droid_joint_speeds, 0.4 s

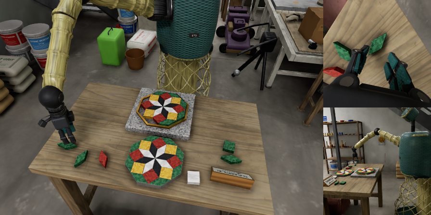R joints 126 43 7 73 142 55 67, 796 -654 71, -2 0 -100, -97 -24 2, 53. Torso joints 634. Base. Camera 1458 -282 852, -72 5 -69, 6 100 1

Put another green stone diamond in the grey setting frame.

[-0.14, 0.06, 0.17, -0.20, -0.06, 0.11, -0.04, 0.53, 0.002, 0.000, 0.000, 0.000]
